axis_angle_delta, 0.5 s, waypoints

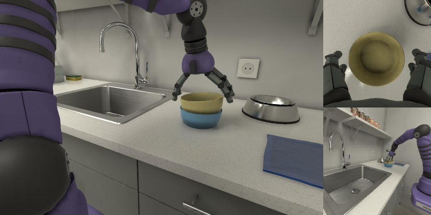R 517 -106 999, 32 -9 -94, 4 -99 11, 126, tips 18 -86 139, 18 86 140, -18 86 140, -18 -85 140. Camera -27 -261 1145, 83 46 -32, 49 -87 1

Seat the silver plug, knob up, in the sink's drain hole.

position: 0.0 0.0 -0.6; rotation: 0.11 0.99 0.10 0.5; thumb: 0.0 0.6 0.4; index: 0.0 -0.8 0.5; middle: 0.0 -0.5 0.4; ring: 0.0 0.6 0.4
